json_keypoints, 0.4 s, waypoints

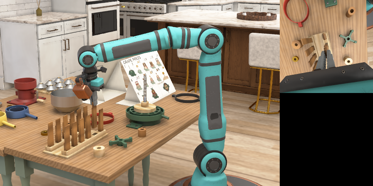R 558 252 188, -2 -17 -98, -99 12 0, 6. Camera -358 1987 798, 35 -89 -28, -93 -37 0
{"arm": {"points": [560.7, 272.7, 306.0, 570.6, 250.6, 187.8, 544.9, 253.7, 187.9]}}

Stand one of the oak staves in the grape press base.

{"arm": {"points": [565.7, 251.2, 401.6, 571.3, 228.9, 283.4, 551.3, 232.8, 283.4]}}
